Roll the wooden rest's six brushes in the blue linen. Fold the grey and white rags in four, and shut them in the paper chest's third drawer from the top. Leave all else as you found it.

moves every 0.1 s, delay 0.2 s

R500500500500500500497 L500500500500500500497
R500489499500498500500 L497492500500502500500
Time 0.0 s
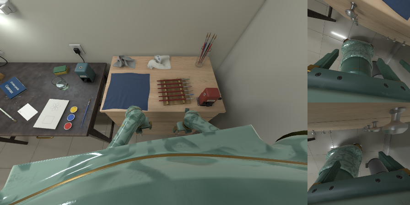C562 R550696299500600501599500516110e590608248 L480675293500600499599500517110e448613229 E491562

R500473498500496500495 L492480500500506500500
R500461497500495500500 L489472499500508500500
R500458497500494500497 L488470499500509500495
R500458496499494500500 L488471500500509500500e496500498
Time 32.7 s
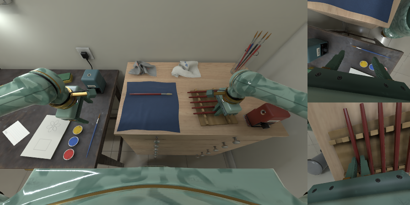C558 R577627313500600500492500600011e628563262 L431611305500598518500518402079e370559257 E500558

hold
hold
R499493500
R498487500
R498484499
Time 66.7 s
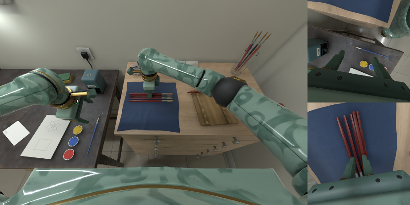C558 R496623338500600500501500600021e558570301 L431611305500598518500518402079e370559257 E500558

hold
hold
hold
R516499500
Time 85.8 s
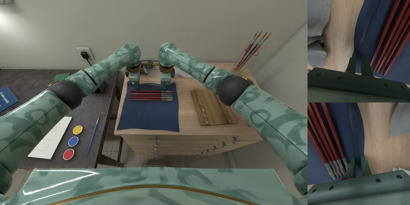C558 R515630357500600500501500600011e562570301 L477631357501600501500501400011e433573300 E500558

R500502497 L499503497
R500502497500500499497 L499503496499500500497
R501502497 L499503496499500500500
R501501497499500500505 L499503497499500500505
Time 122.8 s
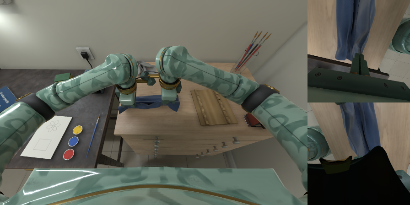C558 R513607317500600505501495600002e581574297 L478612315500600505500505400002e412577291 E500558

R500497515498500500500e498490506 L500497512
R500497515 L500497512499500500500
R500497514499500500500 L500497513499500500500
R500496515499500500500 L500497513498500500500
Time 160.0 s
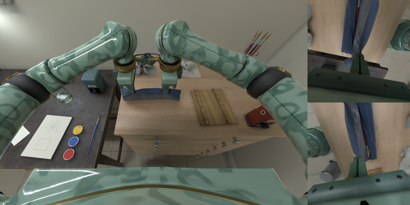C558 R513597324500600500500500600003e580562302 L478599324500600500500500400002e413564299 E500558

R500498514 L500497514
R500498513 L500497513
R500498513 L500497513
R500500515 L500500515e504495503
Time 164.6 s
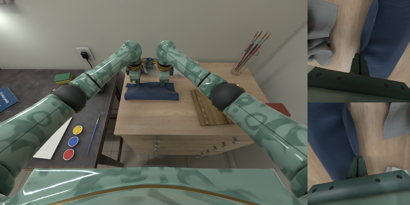C558 R514627359500600505500495600003e558575299 L478628359500600505500505400002e435576298 E500558

R500500503501500500510 L500500504501500500510
R500500502501500500505 L500499503501500500505
R500499501501500500506
R500499501 L500499500501500500506
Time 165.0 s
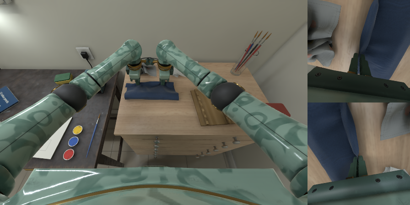C558 R514627360500600506500494600005e558574299 L478628360500600506500506400012e436575299 E500558

R500499501500500500505 L500500501500500500512
hold
R500499501 L500499501
R500497503501500500500 L500497503501500499500
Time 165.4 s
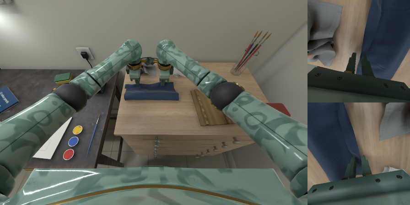C558 R514627361500600507500493600016e557574299 L478628361500600507500507400016e436575299 E500558

R500495505502500500500 L500494505502500499500
R500494507503500500500 L500493507503500500500
R500493506503500500513 L501492506503501500512
R500488500501500500500 L501488500501501500500
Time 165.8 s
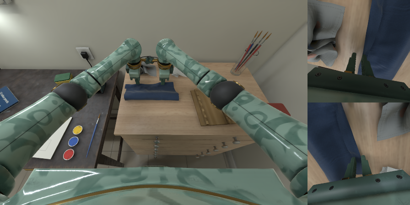C558 R514626362500600508500492600016e557573300 L478627362500600508500508400016e436574299 E500558

R500482494499500500517 L500483494499500500512
R500479491498500500500 L500480490498500500500
R500481491497500500500 L500481490497500500500
R500488494 L499488494
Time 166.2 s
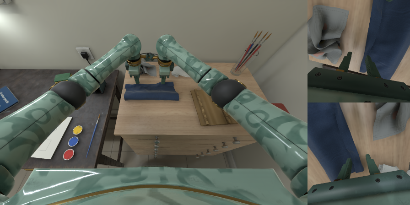C558 R514621363500600510500490600041e558572300 L478622363500600510499510400041e435573300 E500558

hold
hold
hold
R500500489499500500506 L501500489499500500506e498507496
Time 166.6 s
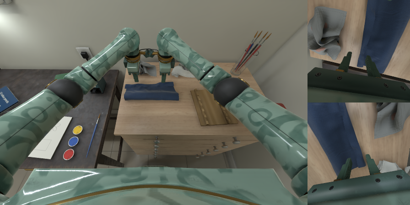C558 R514616360500600507500493600041e559571301 L478617361500600507499507400041e434572300 E500558

R499501479498500500514 L502501479498500500514
R499502474498500500500 L502501474498500500500
R498501474498500500507 L502501474498500500507
R498501474497500500500 L502502474497500500500
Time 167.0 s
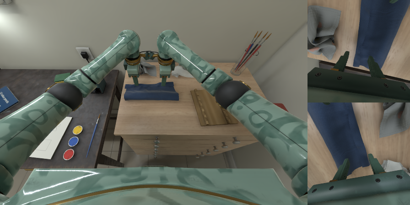C558 R513616355500600506500494600055e561573300 L478617355500600505499505400055e432574299 E500558

R498501474497500500506 L502502474497500501507
R498501474497500500500e508509494 L502502474497500500500
R498501476497500500500 L502501476497500500500
R499501485 L501501484
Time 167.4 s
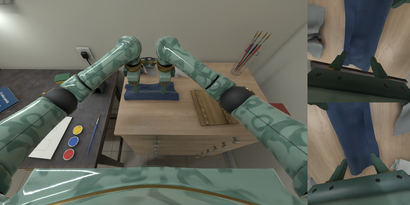C558 R513617345500600503501497600068e566577297 L479618345500600503499503400069e427577296 E500558

R500500494
hold
hold
R500505499 L500504499
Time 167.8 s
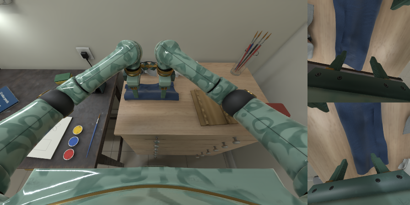C558 R512617339500600500501500600068e568579296 L480619339500600500499500400069e424578295 E500558

R499510499 L500510499
R499513498 L500513499
R500513498 L500513499
R500513498 L501513498
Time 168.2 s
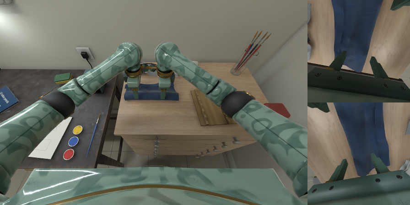C558 R512620339500600500501500600068e568580295 L480621339500600500499500400069e425579295 E500558

R500512499 L500513498
R500510499 L500510499
R500507500 L500506500
R500505499 L500505499
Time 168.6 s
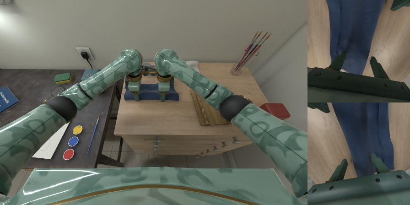C558 R512626339500600500501500600068e567583293 L480627339500600500499500400069e425582293 E500558

R500505499 L500505499
R500505499 L500505500
R500505500 L500504500e503505497
hold
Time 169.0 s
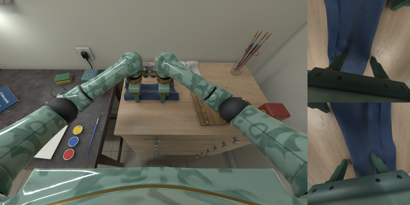C558 R512628339500600500501500600068e567584292 L480629339500600500499500400069e426583292 E500558

L500501499
hold
R500499499500500500497 L500500499500500500497
hold
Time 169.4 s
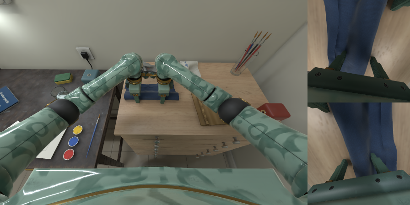C558 R512629339500600500501500600068e567585292 L480630339500600500499500400069e427585291 E500558

R500500500500500500497 L500499500500500500497
R500500500
R500499500500500500497 L500499500500500500497
hold
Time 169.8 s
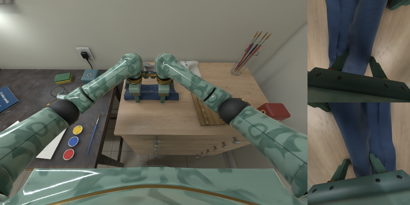C558 R512629339500600500501500600062e567585292 L480630339500600500499500400063e427585291 E500558

R500500499500500500497 L500500499500500500497
R500500499
L500500499500500500497
hold
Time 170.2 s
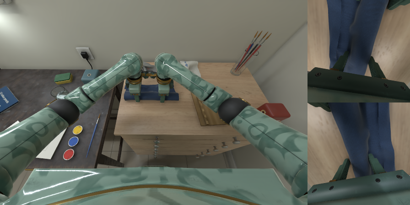C558 R512629339500600500501500600056e567584292 L480630339500600500499500400057e427585291 E500558

L500499500
hold
R500499500500500500497 L500499500500500500497
hold
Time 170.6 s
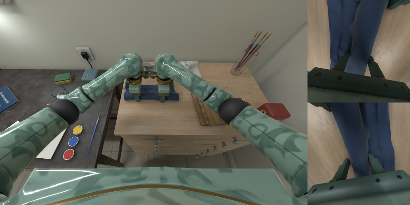C558 R512629339500600500501500600056e567585292 L480630339500600500499500400054e427585291 E500558

R500500499500500500497 L500500499500500500497
R500500499
R500500499500500500497
hold
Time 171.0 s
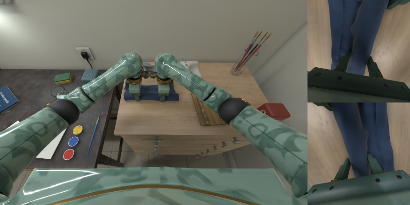C558 R512629339500600500501500600050e567584292 L480630339500600500499500400048e427585291 E500558

R500500500500500500497 L500499500500500500497
hold
L500500500500500500497
R500500499500500500497
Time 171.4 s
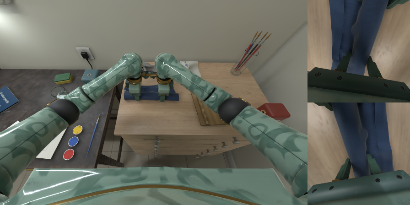C558 R512629339500600500501500600046e567584292 L480630339500600500499500400045e427585291 E500558

hold
L500499499
hold
hold
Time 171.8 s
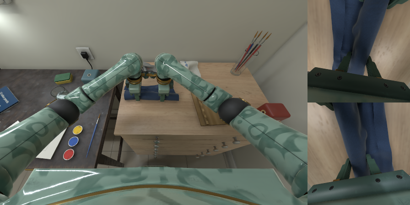C558 R512629339500600500501500600043e567585292 L480630339500600500499500400042e427585291 E500558

hold
hold
hold
hold
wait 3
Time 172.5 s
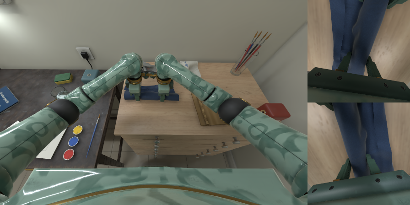C558 R512629339500600500501500600043e567585292 L480630339500600500499500400042e427585291 E500558

hold
hold
hold
hold
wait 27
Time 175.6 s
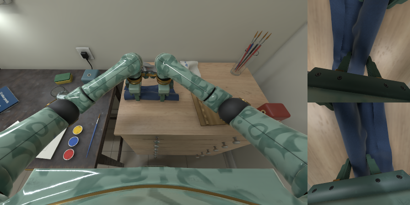C558 R512629339500600500501500600043e567585292 L480630339500600500499500400042e427585291 E500558

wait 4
R500499500500500500497 L501500500500500500497
hold
R500500499500500500497 L500499499500500500497
hold
R500500499500500500497
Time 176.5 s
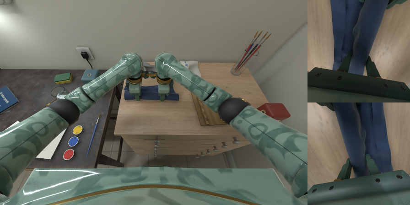C558 R512629339500600500501500600040e567584292 L480630339500600500499500400039e427585291 E500558

R500500500 L500500500
R500500500500500500497 L500500500500500500497
hold
R500500499500500500497 L500499500500500500497
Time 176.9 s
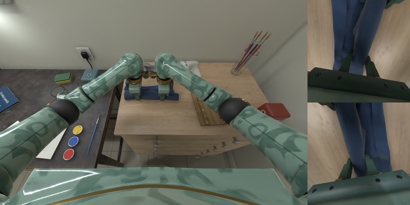C558 R512629339500600500501500600035e567584292 L480630339500600500499500400036e427585291 E500558

hold
L500500500500500500497
L500500499
R500500500500500500497 L500500499500500500497
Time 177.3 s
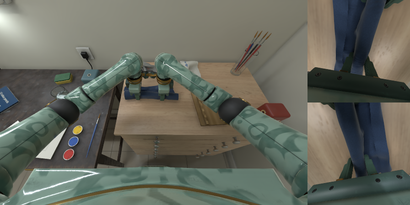C558 R512629339500600500501500600033e567584292 L480630339500600500499500400030e427585291 E500558

hold
L500500500500500500497
hold
hold
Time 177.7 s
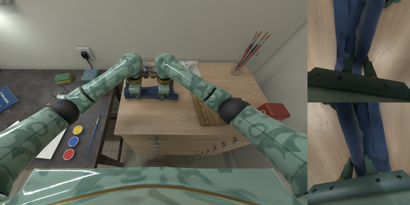C558 R512629339500600500501500600031e567584292 L480630339500600500499500400026e427585291 E500558

hold
hold
hold
R500497500 L500497500
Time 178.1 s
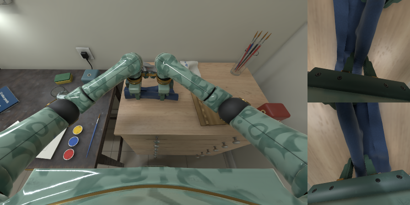C558 R512629339500600500501500600031e567584292 L480630339500600500499500400025e427585291 E500558

R500494501 L500494501
R500493501 L500492502
R500493501500499500497 L500492501500500500497
R500492501 L500492501
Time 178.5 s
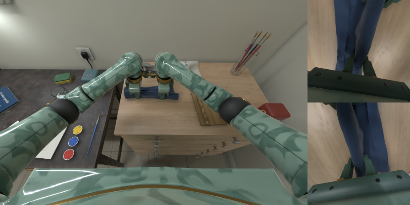C558 R512628339500600500501500600029e567584292 L480629339500600500499500400023e427584291 E500558

R500491501500500500497 L500491501
R500489502501500500500 L500488502501499500497
R500486502502500500497 L500485503502499500500
R500484502502500500500 L500484503503500500500
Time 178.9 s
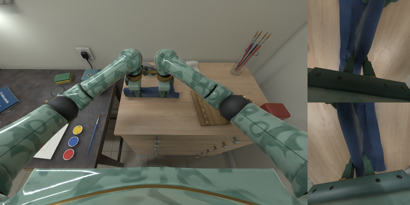C558 R512625340500600500500500600025e567582294 L480626340500600500499500400022e426582293 E500558

R500483502502500500500e500495503 L500484503503500500500
R500483503502499500500 L500484503503500500500
R499483502502499500500 L500483503
R500482501503500500500 L500481501503500500500
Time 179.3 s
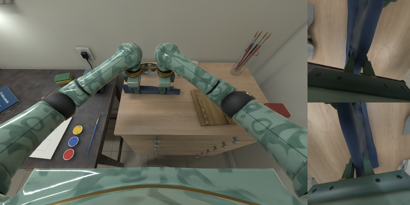C558 R512619341500600503501497600024e568580295 L480620341500600503499503400021e425579294 E500558

R500479500504500500500 L500479500504499500500
R500478499504500500500 L500478499504499500500
R500478499504500500500 L500477499504500500500e496490505
R500478499504499500500 L500477500504500500500e497490505
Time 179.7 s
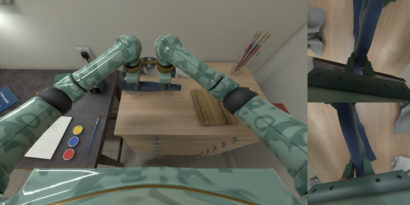C558 R512611342500600508501492600024e569576297 L480612342500600508499508400021e423576296 E500558

R500479500504499500500 L500479500503500500500
R500486499 L500487500502500500500
hold
hold
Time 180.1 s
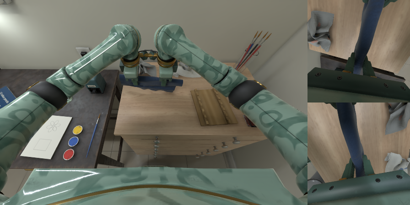C558 R512602342500599514500486599024e571571300 L480603342500599513499513401021e421571298 E500558

hold
L500499499
hold
hold
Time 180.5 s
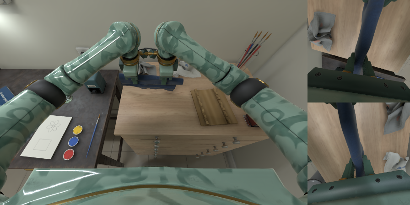C558 R512601342500599514500486599024e572570300 L480602342500599514499514401021e421570299 E500558

hold
hold
hold
hold
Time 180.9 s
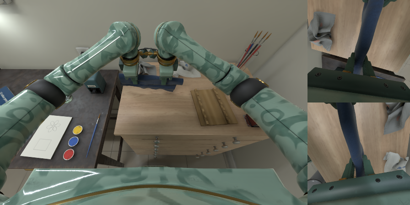C558 R512601342500599514500486599024e572570300 L480602342500599514499514401021e421570299 E500558

hold
hold
hold
hold
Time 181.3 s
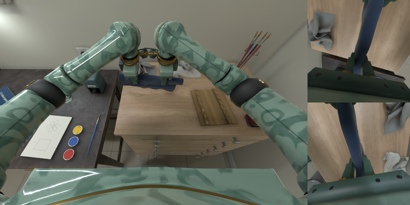C558 R512601342500599514500486599024e572570300 L480602342500599514499514401021e421570299 E500558

hold
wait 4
R500499488494500500500 L500499488494499500500
R500499481488500500500 L500500481488499500500
R500499501484500500500e492481510 L500499502484500500500
